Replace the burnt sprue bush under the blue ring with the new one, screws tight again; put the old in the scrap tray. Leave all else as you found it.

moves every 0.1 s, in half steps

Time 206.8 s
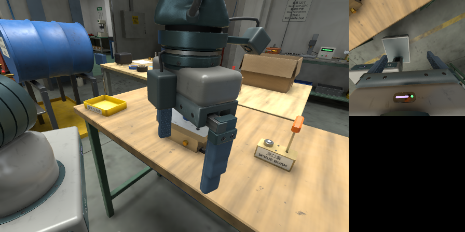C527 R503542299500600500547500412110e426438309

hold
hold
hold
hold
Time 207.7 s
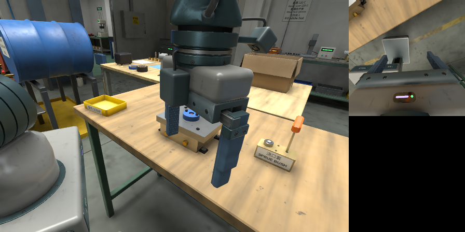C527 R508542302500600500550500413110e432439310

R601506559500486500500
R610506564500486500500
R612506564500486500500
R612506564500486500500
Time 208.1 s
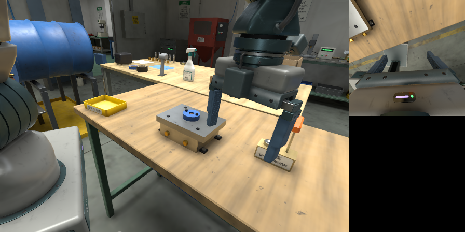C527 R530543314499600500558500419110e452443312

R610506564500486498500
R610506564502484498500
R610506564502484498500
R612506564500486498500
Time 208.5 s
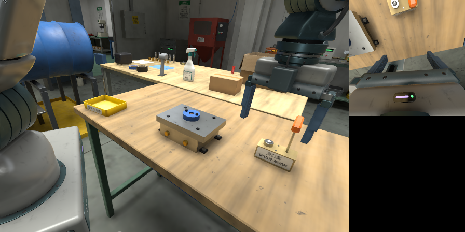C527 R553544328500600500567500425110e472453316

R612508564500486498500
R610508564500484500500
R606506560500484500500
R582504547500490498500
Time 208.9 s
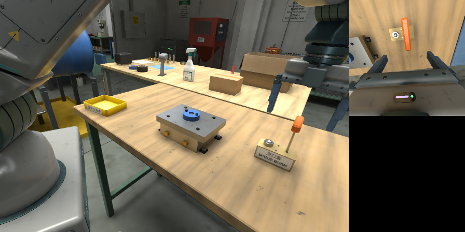C527 R572545340499600500573500432110e491469323

R554502530502494498500
R524498513
hold
R500500500
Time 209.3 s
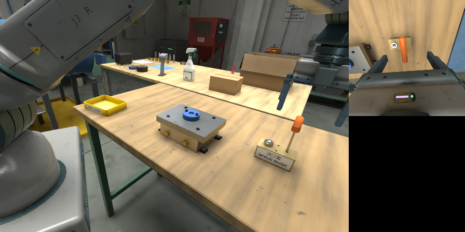C527 R582546345500600500576500435110e497477325

hold
R500504500498500500460
R499524506494498501460
R495546513490498501460
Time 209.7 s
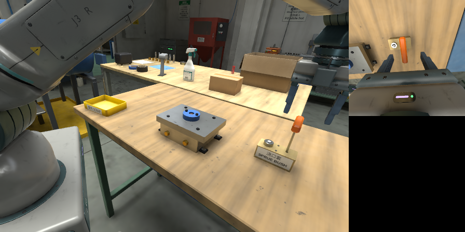C527 R582548346500600499576499435070e497477326

R495562513492500501474
R497566506496500500500
R498566500
R500562498
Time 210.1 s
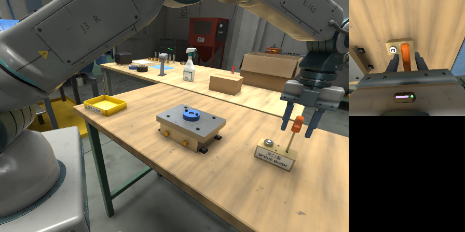C527 R581559347499600495576497436044e499481329

R500542498
R500522498
hold
hold
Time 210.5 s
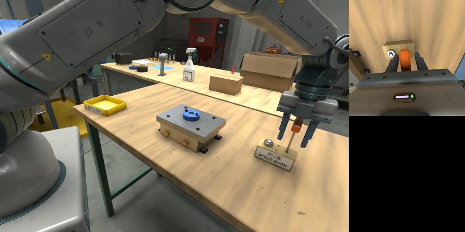C527 R581567347499600495577497436044e500483329

R500500500500500500460
R500500500500500500460
R500500500500500500461
hold
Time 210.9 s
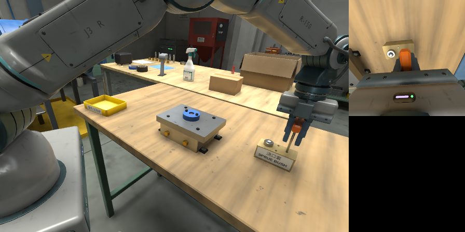C527 R581567347499600495576497436017e500483329

hold
hold
R500478500
R500454502
R497428506500506500500
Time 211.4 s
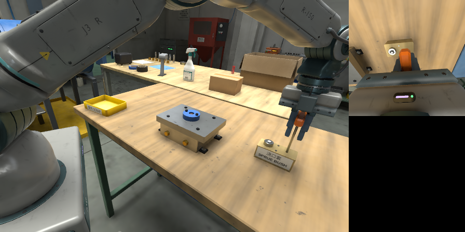C527 R581561347499600495576497435017e499481329

R489420511500518500500
R468420520502554500500
R445428528502590500500
R432438536502610498500
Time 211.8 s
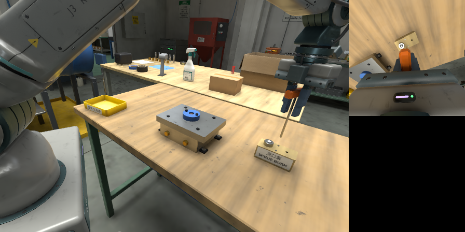C527 R574546352498600497540498408017e492473331

R426452541500614500500
R422468543502614500500
R421482545502614498500
R419492548500614498500
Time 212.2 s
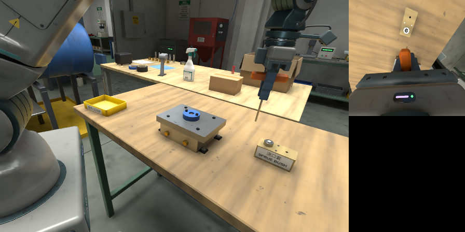C527 R557540361498600500461499408017e478461336

R417500550500614498500
R415504550500614498500
R413502548500614498500
R413502550500612498500
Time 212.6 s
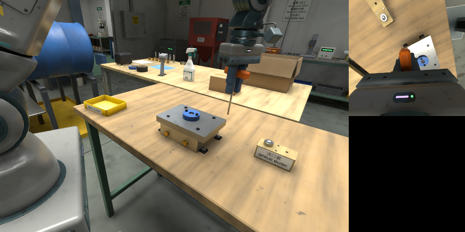C527 R542540370500600501410500456017e463454342

R419502548498608500500
R440502535498582500500
R462500520500552500500
R485500508500524500500
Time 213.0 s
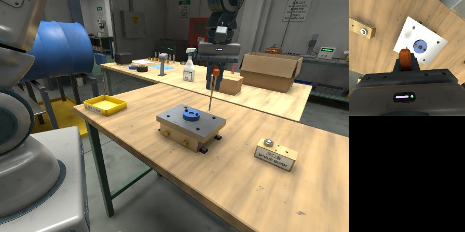C527 R528541378500600500401500516017e453450344

R494500503
hold
R500500500
R498500500
R484502504
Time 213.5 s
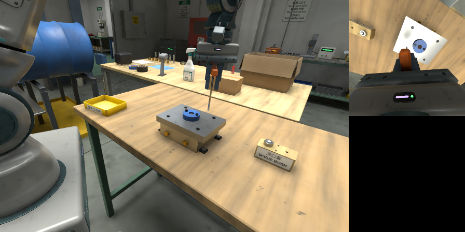C527 R528541378500600500401500517017e453450344

R469506508
R459510509
R461514509500502500500
R474514505
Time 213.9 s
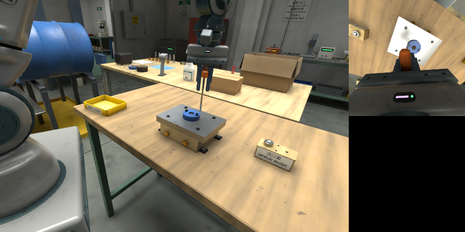C527 R521543380501600500401501517017e449448343

R490510501
R498506500
hold
hold
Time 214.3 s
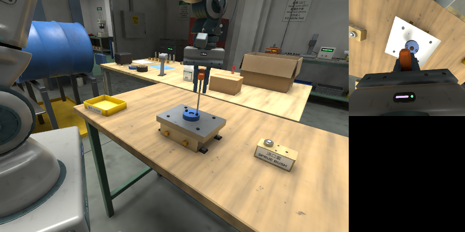C527 R520544380500600500402500518017e448448343

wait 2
R500502500
R500508500
R500512500500492500500
R500510498500458500500
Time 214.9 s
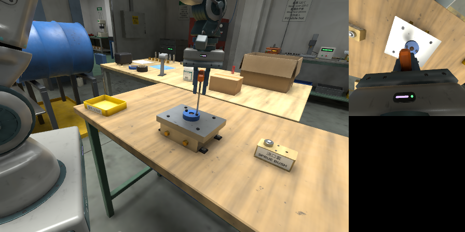C527 R519546380500600500401500515017e449448344

R500504498500420500500
R500502498500398500500
R500502498500394500500
R500502498500394500500
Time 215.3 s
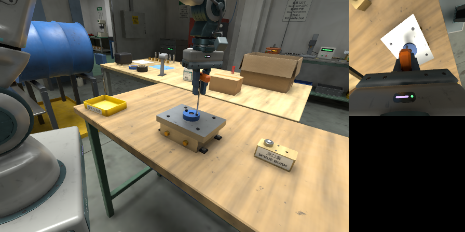C527 R519546380500600500411500454017e450448340

R500502498500400500500
R502502498500434500500
hold
hold
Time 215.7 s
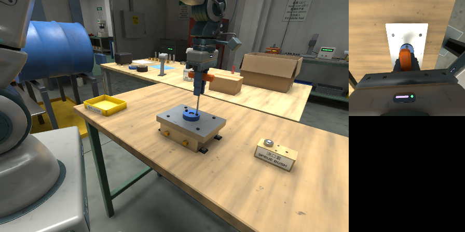C527 R519546380500600501443501418017e452448338

hold
R502502498498454498500
R502502498500408498500
R502502496500386500500
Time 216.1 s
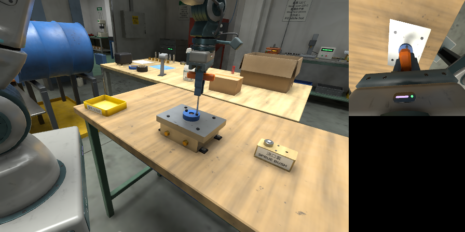C527 R519546380500600500461500408017e452447337

R502502496500384500500
R502502498500384498500
R502502498500384498500
R504502498500382500500
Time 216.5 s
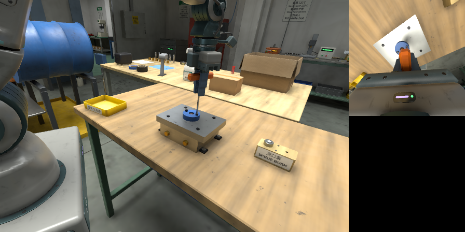C527 R519546379500600501549501413017e454447334

R504502498500382500500
R504502500500384498500
R502502500500384498500
R502502500500382498500
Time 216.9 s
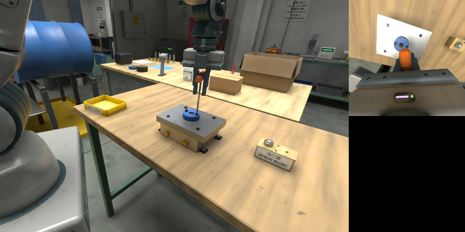C527 R519546379500600500597500478017e457447331

R502502500500382500500
R502502500500384500500
R502502500500384500500
R500502500500384500500
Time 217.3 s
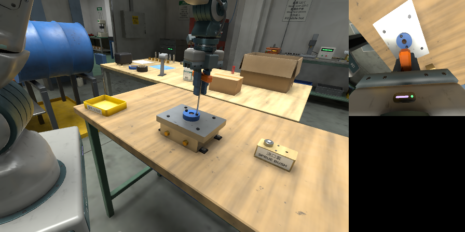C527 R520546379500600500582500557017e459448329

R500502500500382500500
R500502500500382500500
R500502500500384500500
R500502498500384502500
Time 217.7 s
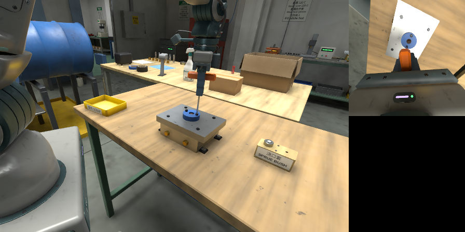C527 R520546379500600500524500597017e462448325

R498502498500392502500
R498502498500430500500
R498502498500472500500
hold
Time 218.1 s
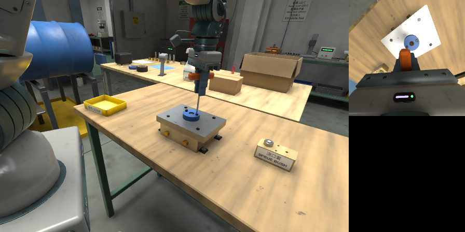C527 R520546379501600501464500593017e463449323

hold
R500494498
R500486498498508502500
R500486500498548500500
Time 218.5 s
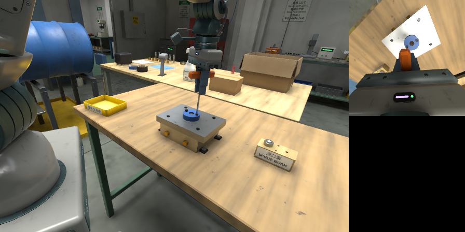C527 R520544379500600500468500595017e463448323

R500494500498594500500
R498500500500620500500
R500500500500624500500
R500498500500624500500
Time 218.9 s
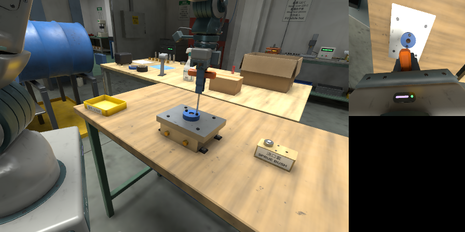C527 R520544379500600500538500592017e460448326

R500498502498624500500
R500500500498624500500
R500500500500624500500
R500500500500624500500
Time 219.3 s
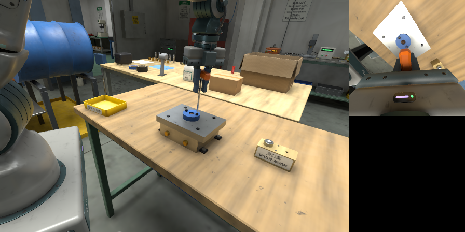C527 R520544379500600500598500518017e458447329

R500500500500624500500
R500500500498624500500
R500500500500624500500
R500500500500624500500
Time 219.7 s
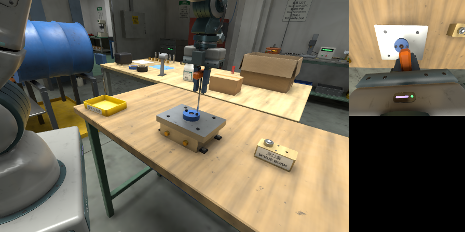C527 R520544380500600500583500444017e456447332

R500498500500624500500
R500498500498624500500
R500500500500624500500
R500500500500624500500
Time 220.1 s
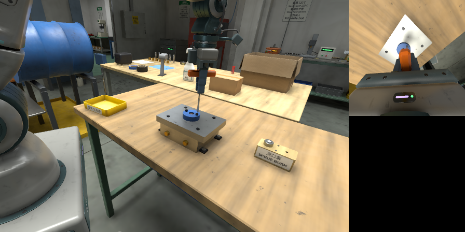C527 R520544380500600500509500400017e454447335

R500500500500624500500
R500500500500624500500
R500500500500624500500
R500500500500624500500
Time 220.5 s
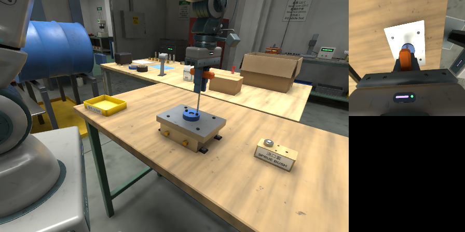C527 R520544380500600500429500430017e451447338

R500500500500624500500
R500500500498624500500
R500498500500616500500
R500498500500576500500
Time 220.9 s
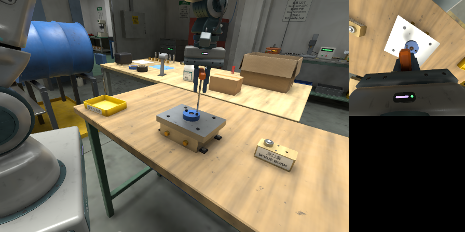C527 R520544380500600500400500509017e449448341

hold
hold
R502500500500500500500
hold
R500504500
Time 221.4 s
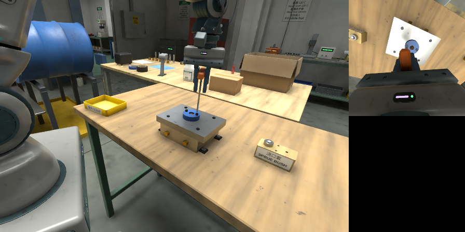C527 R520544380500600500403500523017e449448342

R500506498
R500510498
R500512500500492500500
R500510500500452500500
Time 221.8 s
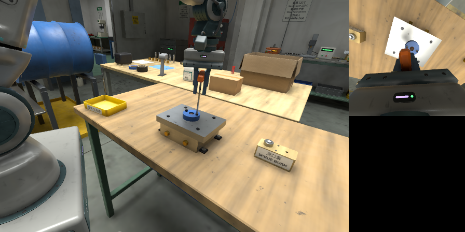C527 R520546380500600500402500517017e450448342

R500504500500406500500
R498504500500382500500
R498504498500376500500
R500504498500374500500
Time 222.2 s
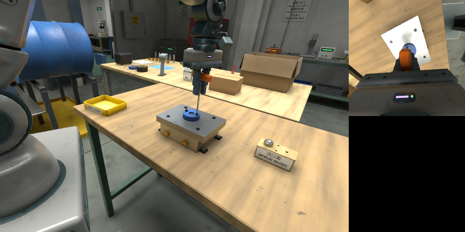C527 R519546380500600500414500449017e451448339

R500504498500374500500
R500504498500374500500
R500504498500374500500
R502504498500374500500
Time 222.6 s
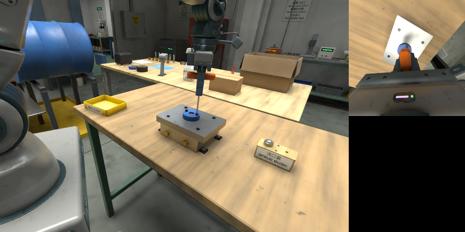C527 R519546380500600501485501401017e454447336

R502504498498374498500
R502504498500374498500
R502502498500374500500
R502502500500374500500
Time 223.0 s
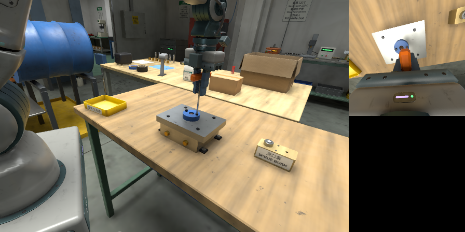C527 R519546379500600500575501434017e456447333

R502504500500374500500
R502502500500376498500
R502502500500376500500
R502502500500374500500
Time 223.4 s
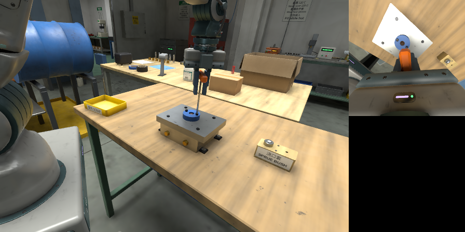C527 R520546379499600500599501516017e458448330

R502502500500374500500
R500504500500374498500
R500504500500374500500
R500504500500374500500
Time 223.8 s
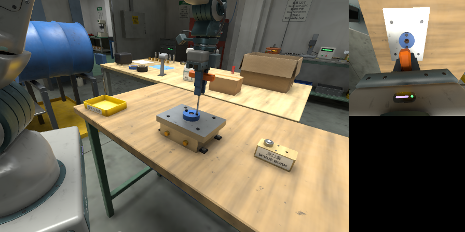C527 R520545379500600500549500587017e461448326

R500504500500374500500
R500504500500374500500
R500504500500382500500
R500504498500424502500
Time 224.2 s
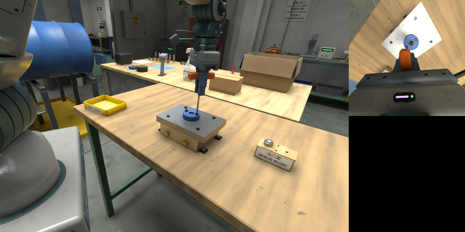C527 R520545380500600500468500595017e464449323

R500504498500468500500
hold
hold
R500494500
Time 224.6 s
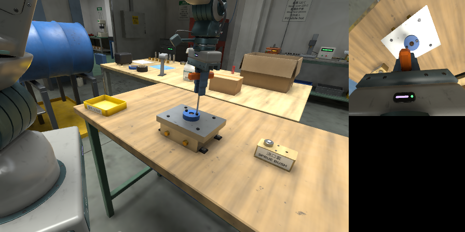C527 R520545379501600500463500593017e464449322

R500488500498508502500
R500488500500550500500
R500494500500594500500
R500498500500618500500
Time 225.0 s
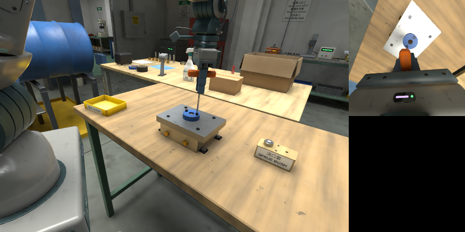C527 R520544379500600500495500600017e462448323

R500500500500624500500
R500500500498624500500
R500500500498624500500
R500500500500624500500
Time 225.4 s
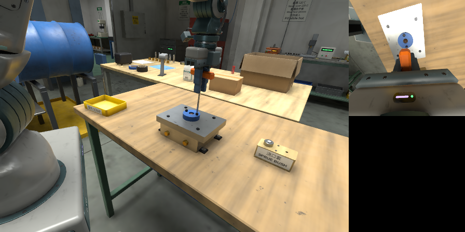C527 R520544380500600500581500558017e460448327

R500498498500624498500
R500498500500624500500
R500500500500624500500
R500500500500624500500
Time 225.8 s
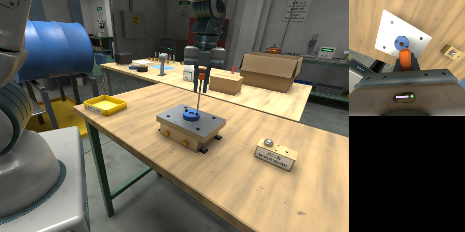C527 R520544380500600500599500485017e457447330

R500498500500624500500
R500500500500624500500
R500500500500624500500
R500500500500624500500
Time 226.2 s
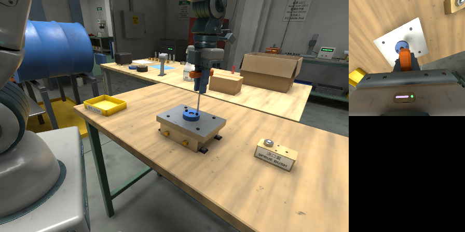C527 R520544380500600500551500414017e455447333

R500500500500624500500
R500500500500624500500
R500500500500624500500
R500500500500624500500
